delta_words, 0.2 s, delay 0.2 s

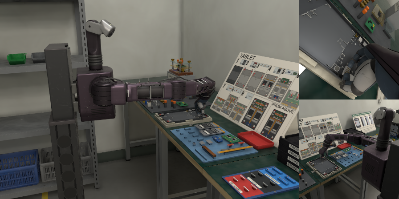R 261 539 1503, 10 99 -12, -28 14 95, 8, tips 15 24 90, 15 52 92, 6 37 55, -9 35 48, -18 35 44. Base. Camera 565, -1 28 96, 100 2 0

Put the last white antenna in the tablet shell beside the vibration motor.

R right 1 down 5 near 1 tipnear 3 cw 1 tipleft 2 close 8t501504499i501496498m500500500r500500500l500500500
